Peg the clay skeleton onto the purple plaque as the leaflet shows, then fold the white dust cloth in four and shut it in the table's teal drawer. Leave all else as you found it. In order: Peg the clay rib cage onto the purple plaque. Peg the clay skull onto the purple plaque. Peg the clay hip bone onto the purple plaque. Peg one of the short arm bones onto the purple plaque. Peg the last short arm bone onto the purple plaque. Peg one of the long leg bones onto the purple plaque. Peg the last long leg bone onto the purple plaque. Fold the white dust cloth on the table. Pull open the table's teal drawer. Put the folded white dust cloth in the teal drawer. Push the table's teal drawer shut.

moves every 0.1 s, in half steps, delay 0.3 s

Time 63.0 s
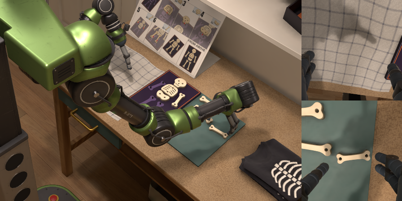C547 R594844547505600504581498441084t500449645i512550647m488550646e528793497 L489832618500600500579500439126t500575645i512426647m488426647e419806571

R500512500497500505500t500501500i500499500m500499500
R500526500494500509500
R500540502492500512500
R500544502
R498540500
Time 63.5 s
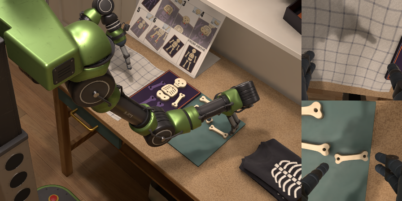C547 R595844547505600503582498442084t500449645i512550647m488550646e528793497 L489832618500600500579500439126t500575645i512426647m488426647e419806571

R498530498
hold
hold
hold
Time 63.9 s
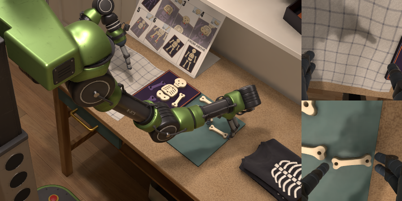C547 R595851547500600500582500442082t500450645i512549647m488549646e532790499 L489832618500600500579500439126t500575645i512426647m488426647e419806571

hold
Rt500505500i500495500m500495500
hold
Rt500505500i500495500m500495500
Rt500505500i500495500m500495500
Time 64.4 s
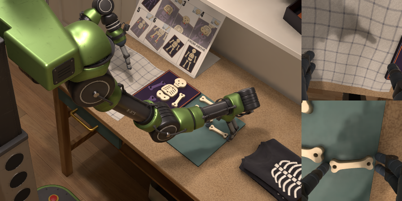C547 R595854547500600500582500442082t500450645i512549647m488549646e532790499 L489832618500600500579500439126t500575645i512426647m488426647e419806571

Rt500501500i500499500m500495500
Rt500503500i500498500m500498500
Rt500508500i500494500m500495500
Rt500514499i500490500m500491500
R498492500502500498500t500515498i500489499m500490499
R498478498505500493500t500515498i500488499m500488499
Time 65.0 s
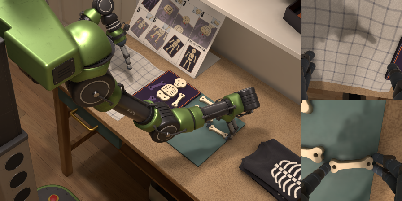C547 R595854547500600500582500442072t500455645i512544647m488544646e532790499 L489832618500600500579500439126t500575645i512426647m488426647e419806571

R494454501511496482500
R490426502517490472500
R483414507521478461500
R474422513523464451500
R467444518521452447500
